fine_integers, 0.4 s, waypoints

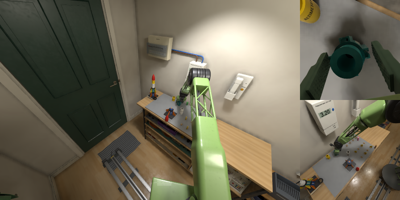R 1108 11 53, 34 4 -94, 12 -99 0, 69. Base. Camera 24 210 931, 76 14 -63, 18 -98 0
110759,1057,5346,-30668,-1884,-5409,6880,0,0,0

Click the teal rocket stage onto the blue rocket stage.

110708,1036,5023,-30668,-1896,-5419,6880,2,-1,1
